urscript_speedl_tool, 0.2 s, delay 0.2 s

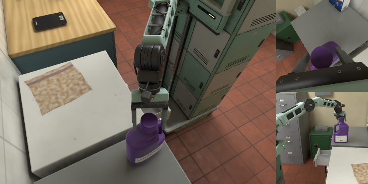R 51 529 263, 3 83 -56, -100 0 -6, 83. Camera 1642, 2 80 60, 100 -3 0

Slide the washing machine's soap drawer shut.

speedl(in_tool([-0.050, -0.040, -0.168, -0.03, -0.02, -0.55]), a=5)
rq_move(63)
